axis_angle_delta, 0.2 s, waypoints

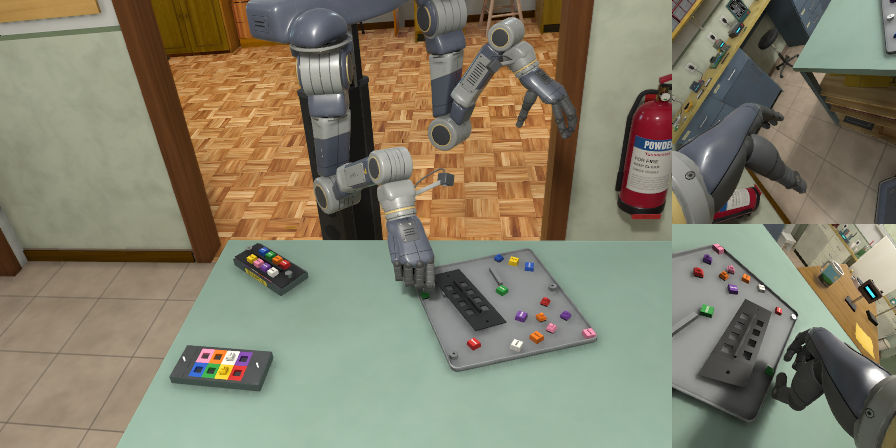R 405 -338 41, 0 0 -100, 81 -58 0, 10, tips 18 29 106, 18 65 108, 7 44 74, -10 40 66, -21 39 60. L 371 201 138, 0 0 -100, -100 0 0, 96, tips 15 12 123, 21 -106 124, 4 -106 125, -13 -107 122, -28 -104 102. Base. Camera 940 -1014 775, -62 56 -55, 72 68 -12

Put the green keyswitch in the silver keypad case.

right position: 0.3 0.5 -1.4; rotation: 0.06 -0.04 1.00 1.9; gripper: 1.0; thumb: 0.0 0.0 0.0; middle: 0.0 0.0 0.0; ring: 0.0 0.0 0.0; little: 0.0 0.0 0.0
left position: 0.0 0.0 0.0; rotation: -0.37 -0.93 0.00 0.1
base: 0.0 0.0 0.0
